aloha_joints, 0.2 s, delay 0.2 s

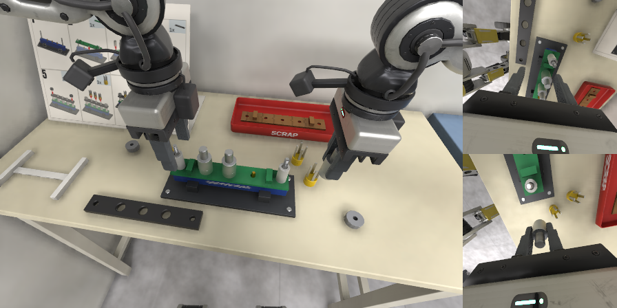R joints 100 51 -91 127 -81 91 -6, 339 -166 970, 1 0 -100, 99 -14 1, 27. L joints 120 33 -108 119 -69 78 -19, 351 94 994, 1 0 -100, 99 -14 1, 58. Torso joints 380. Base. Head 1 49. Camera 118 1 1249, 65 1 -76, 1 -100 0
[2.087, 0.583, -1.886, 2.073, -1.203, 1.357, -0.331, 0.53, 1.744, 0.891, -1.588, 2.220, -1.418, 1.597, -0.098, 0.24, 0.380, 0.000, 0.000, 0.000, 0.014, 0.857]

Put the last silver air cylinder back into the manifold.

[2.074, 0.838, -2.015, 2.318, -1.364, 1.308, -0.335, 0.53, 1.799, 0.585, -1.534, 2.045, -1.332, 1.626, 0.043, 0.00, 0.379, 0.000, 0.000, 0.000, 0.014, 0.857]
